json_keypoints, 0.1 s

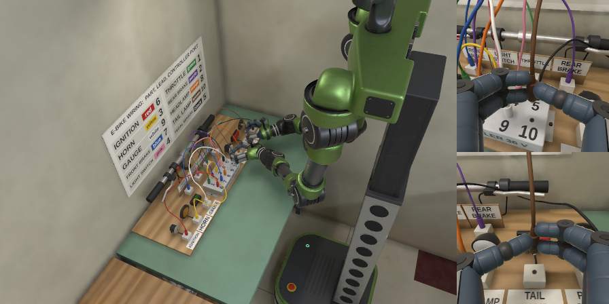R 570 -254 101, 98 0 -20, 2 -100 8, 3, tips 0 -9 127, 12 11 131, -12 12 132. L 560 -71 113, 95 24 -19, 23 -97 -7, 3, tips 0 9 126, 12 -11 130, -12 -11 131. Base. Camera -56 1001 1390, 35 -60 -72, -90 -44 -7
{"right": {"points": [452.6, -254.1, 124.4, 569.9, -242.3, 99.7, 570.4, -264.9, 101.5], "thumb": [0.0, -8.7, 127.0], "index": [11.5, 10.5, 130.8], "middle": [-11.5, 11.7, 131.9]}, "left": {"points": [445.9, -99.6, 135.9, 562.7, -81.7, 111.9, 557.4, -59.6, 113.7], "thumb": [0.0, 9.1, 126.5], "index": [11.5, -10.6, 130.0], "middle": [-11.5, -11.2, 131.3]}, "base": [0.0, 0.0, 0.000]}

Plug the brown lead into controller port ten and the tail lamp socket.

{"right": {"points": [452.2, -254.2, 99.6, 569.6, -243.6, 74.9, 570.0, -263.6, 76.5], "thumb": [0.0, 0.4, 121.9], "index": [11.5, 1.4, 125.6], "middle": [-11.5, 0.7, 124.9]}, "left": {"points": [446.8, -100.2, 110.1, 563.3, -81.0, 86.3, 558.7, -61.6, 87.8], "thumb": [0.0, 0.2, 121.5], "index": [11.5, -1.9, 125.0], "middle": [-11.5, -1.2, 125.3]}}
